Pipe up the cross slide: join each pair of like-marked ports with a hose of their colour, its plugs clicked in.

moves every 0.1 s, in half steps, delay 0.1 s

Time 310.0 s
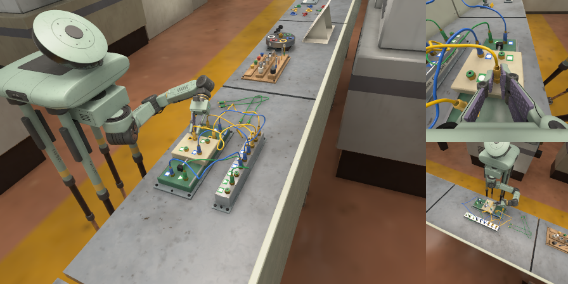C539 R463696510478549415404505527013e398705587

hold
hold
R499498502
hold
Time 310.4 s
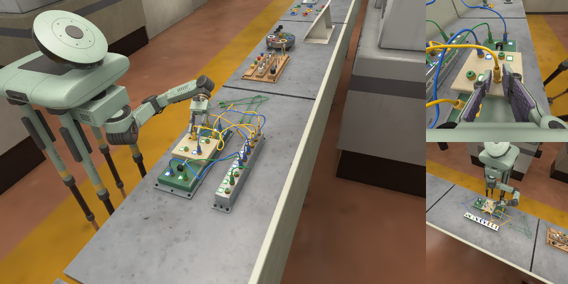C539 R463696510478549415404505527024e398705587

R501498503
R502498505
R504492513
R506486523
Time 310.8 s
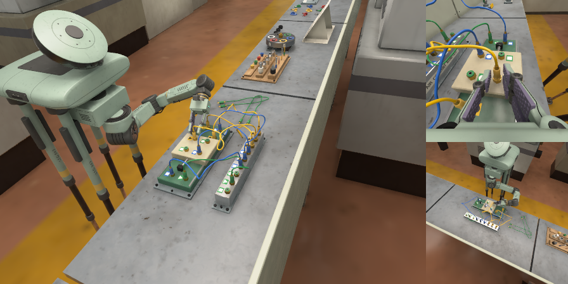C539 R463696511479549415404505527024e398705587

R507478531
R508472533
R508456529
R505438521e511456506
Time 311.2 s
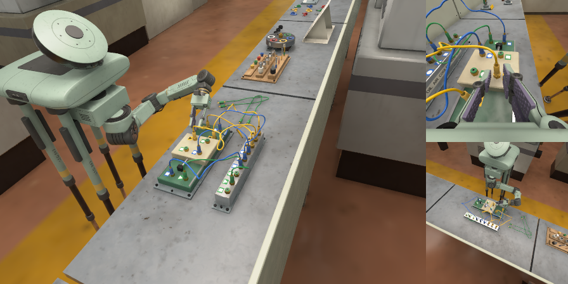C539 R464691517479549415404505527024e399702587

R505424516e518442505
R505418516e514442503
R505418516
R503420515
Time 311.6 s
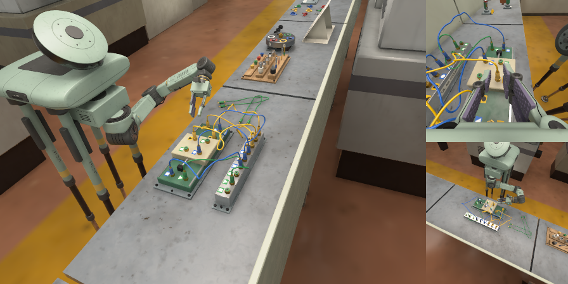C539 R466673521479549415404505527024e403688588

R502434513
R503446511500500500500
R502470505
R501490503
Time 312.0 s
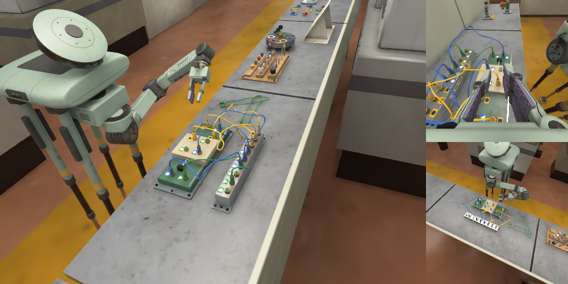C539 R466661524478549416404505527024e406682588

hold
hold
hold
B500505500
